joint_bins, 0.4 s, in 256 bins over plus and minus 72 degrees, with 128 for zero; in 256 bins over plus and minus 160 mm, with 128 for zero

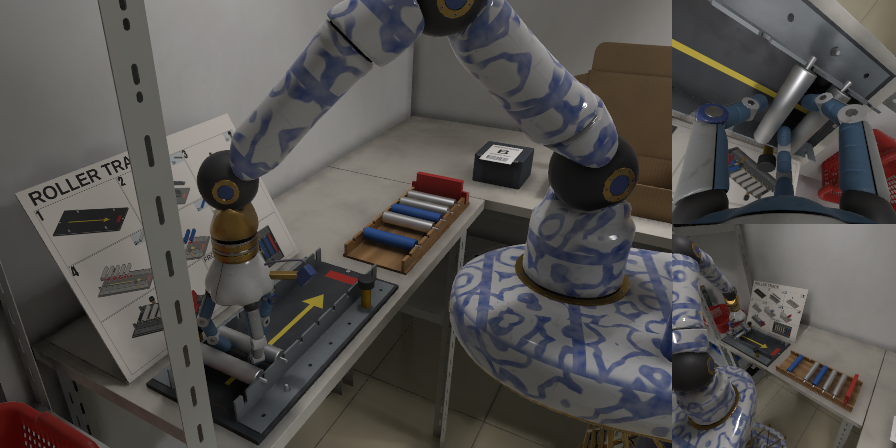R joints -33 39 -8 98 7 43 -54, 498 219 47, 1 0 -100, 25 97 0, 44, tips 0 -30 147, 26 16 147, -26 15 146. Torso joints 510. Base. Camera 186 778 562, 26 -85 -46, -96 -29 -2

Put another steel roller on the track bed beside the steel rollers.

132 115 127 134 126 134 125 77 128 128 128 128 128 128 128 128 128 128 128 128 128
